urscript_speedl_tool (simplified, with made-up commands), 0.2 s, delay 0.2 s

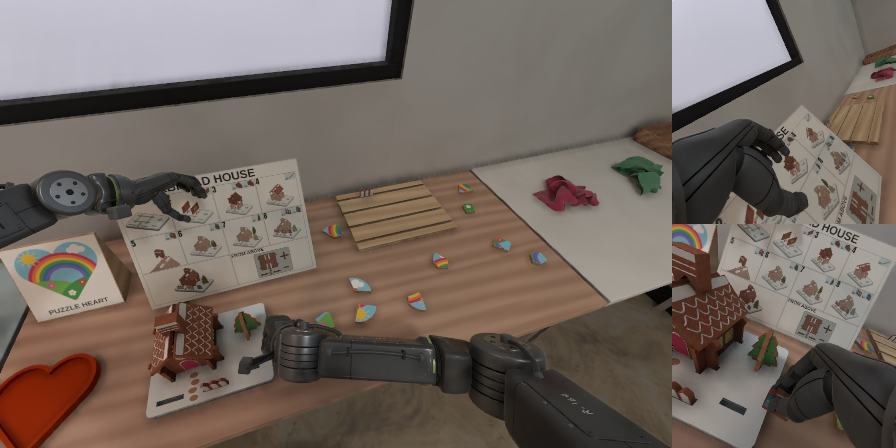R -143 616 229, -33 93 -12, -22 5 97, 3, tips 13 30 105, 19 45 106, 4 45 105, -10 45 102, -23 40 92. L -295 403 436, 39 90 18, -34 32 -88, 45, tips 12 -10 104, 18 -68 106, 4 -68 105, -10 -69 102, -23 -70 92. Base. Camera 703, 0 72 69, 100 0 0

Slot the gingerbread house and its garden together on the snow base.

right: speedl(in_tool([0.040, -0.004, 0.061, 0.02, 0.00, -0.06]), a=5)
right: rq_move(255)
right: set_thumb([0.000, 0.000, 0.000])
right: set_index([0.000, 0.000, 0.000])
right: set_middle([0.000, 0.000, 0.000])
right: set_ring([0.000, 0.000, 0.000])
right: set_little([0.000, 0.000, 0.000])
left: speedl(in_tool([-0.001, 0.001, 0.000, 0.00, 0.00, 0.00]), a=5)
left: rq_move(113)
left: set_thumb([0.000, 0.000, 0.000])
left: set_index([0.000, 0.000, 0.000])
left: set_middle([0.000, 0.000, 0.000])
left: set_ring([0.000, 0.000, 0.000])
left: set_little([0.000, 0.000, 0.000])
set_base([0.000, 0.000, 0.00])
